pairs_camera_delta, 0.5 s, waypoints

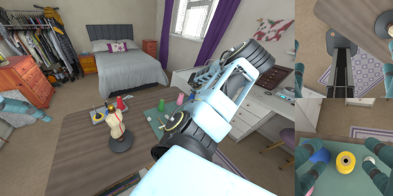R 412 -34 761, 56 35 75, 54 53 -65, 53, tips 19 -34 131, 19 34 131, -19 34 131, -19 -34 131. L -328 86 235, -1 77 64, 50 -55 67, 112, tips 19 66 131, 19 -66 131, -19 -66 131, -19 66 131. Base. Head -60 39. Camera 624, 1 -77 -64

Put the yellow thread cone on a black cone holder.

R: position x=+13 y=+3 z=+4 rotation rx=+0.2 ry=+2.0 rz=+2.0 grip=+1 thumb thumb_x=+0 thumb_y=-1 thumb_z=+0 index index_x=+0 index_y=+0 index_z=+0 middle middle_x=+0 middle_y=+0 middle_z=+0 ring ring_x=+0 ring_y=+0 ring_z=+0 | L: position x=+0 y=+0 z=+0 rotation rx=-0.1 ry=+0.0 rz=+0.0 | base forward=+0 left=+0 turn_left=+0.0 | head pan=+0.1 tilt=+0.0
